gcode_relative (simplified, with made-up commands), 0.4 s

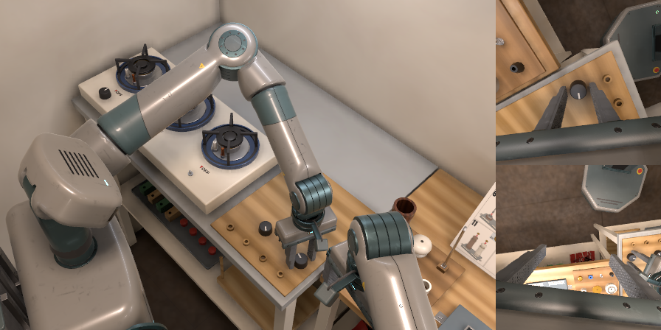R 431 -263 274, 0 0 -100, 0 100 0, 128. L 504 -4 26, 0 0 -100, -100 6 0, 46. Base. Camera 108 -522 1135, 28 58 -77, 90 -44 0

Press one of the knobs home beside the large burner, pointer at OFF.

T2 G91 G1 X0.0 Y0.6 Z14.2 A0.1 B0.1 C0.0 S0.0
